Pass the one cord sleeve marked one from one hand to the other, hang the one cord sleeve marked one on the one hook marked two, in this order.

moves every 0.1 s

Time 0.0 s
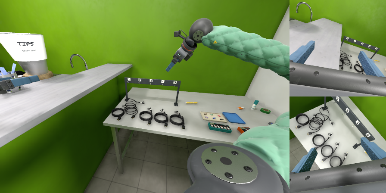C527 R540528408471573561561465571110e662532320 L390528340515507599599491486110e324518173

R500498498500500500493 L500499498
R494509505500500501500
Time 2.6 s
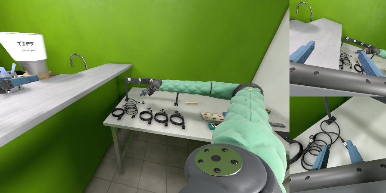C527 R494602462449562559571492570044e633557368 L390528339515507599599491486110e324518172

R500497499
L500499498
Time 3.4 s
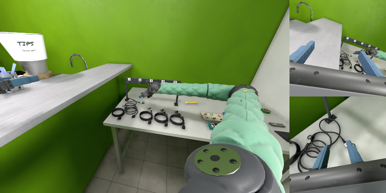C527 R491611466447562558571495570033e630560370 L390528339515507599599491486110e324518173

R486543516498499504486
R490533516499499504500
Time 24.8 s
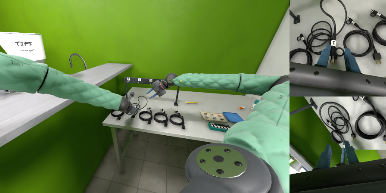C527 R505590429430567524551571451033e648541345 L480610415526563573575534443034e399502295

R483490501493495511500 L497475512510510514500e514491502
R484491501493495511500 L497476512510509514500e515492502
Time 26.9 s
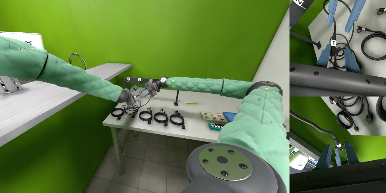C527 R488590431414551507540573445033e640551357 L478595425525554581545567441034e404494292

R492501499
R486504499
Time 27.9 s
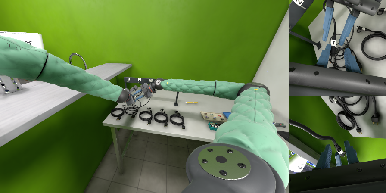C527 R479594431414551507540573445033e635555363 L478595424525554581545567441034e404494292

hold
R500498498
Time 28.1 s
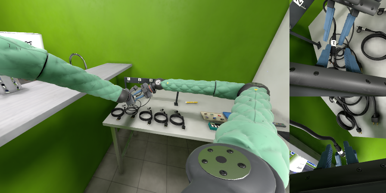C527 R480594432414551506540573445029e635555363 L478595425525554581545567441034e404494292

hold
hold
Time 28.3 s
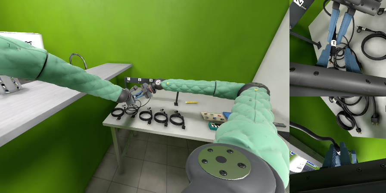C527 R480594431415551506540573445012e635555363 L478594425525553581545568441034e404494292

hold
hold
R499497499
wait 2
L501500498500500500515
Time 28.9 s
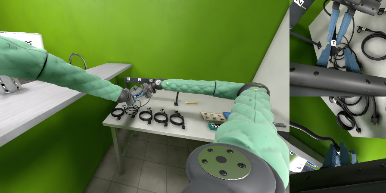C527 R480594431415552506540573445012e635555363 L478594425525553581545568442034e404494292

L501499496
L498493487
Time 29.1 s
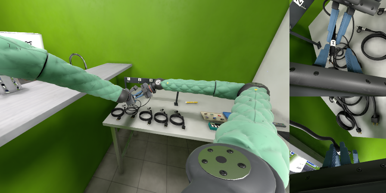C527 R479594432414551506540573445012e635555363 L478595424525554581545567441049e404494292

R500497499500501501500 L494485477
R500494503499505505500 L490482471
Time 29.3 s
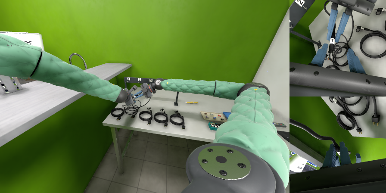C527 R479594431414551506539573444012e635555363 L478593421525553581545568441049e402491289

R500492507498511510500 L488484468
R500491510498514513500 L485486465e481490483
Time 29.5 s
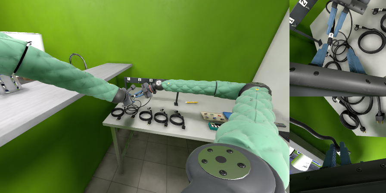C527 R479593433412545512530575441012e636554362 L475589414525553581545568442049e398487285

R501491511498514514500 L483487463e478490480
R501492512498514514500 L480488460e478489478
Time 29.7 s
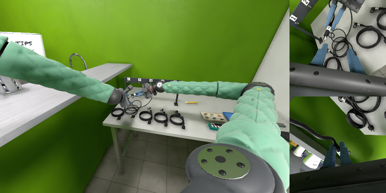C527 R480591436409537520517576437012e637553361 L471587407525553581545568442049e392485280

R501491512497514513500 L481489461e481489478
R500490511497514513500 L488492474499500500500e490494488
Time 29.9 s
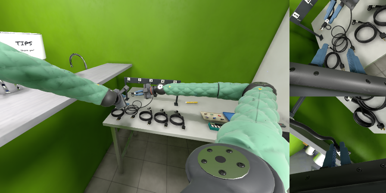C527 R480590439408529528503576435012e638553360 L467585399525553581545568442049e387482274

R499489510497514513500 Le499499499
R501491511497515512500
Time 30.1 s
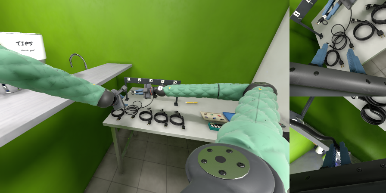C527 R480588442409521537490574433012e639553360 L466584397525554581545567441049e386481273

R503493512497515512500
R503492512497516512500e493500507 Le504503505
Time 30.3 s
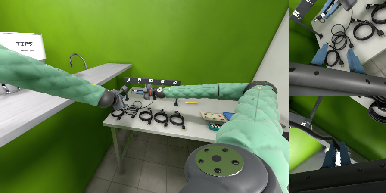C527 R481588444413515546476570433012e638552360 L466584397525554580545567441049e386481272

R501488511497515512500
R502490510497516512500
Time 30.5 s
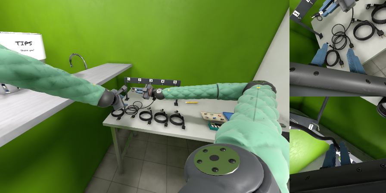C527 R482586447417509555464567435012e637551361 L466584397525554580545567441049e386481272

R503490511497516512500
R504492511497516511500
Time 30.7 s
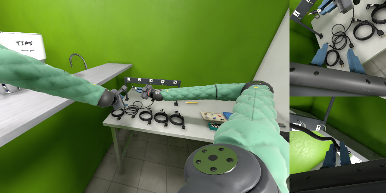C527 R482584450423503564451562438012e636553363 L466584397525554580545567441049e386481272

R504492512496516511500
R504493511496516511500
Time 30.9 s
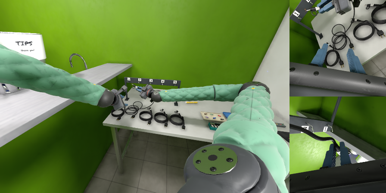C527 R483583452431499572440556443012e635554364 L466584397525554580545567441049e386481272

R504492510496516511500
R505492510496517511500
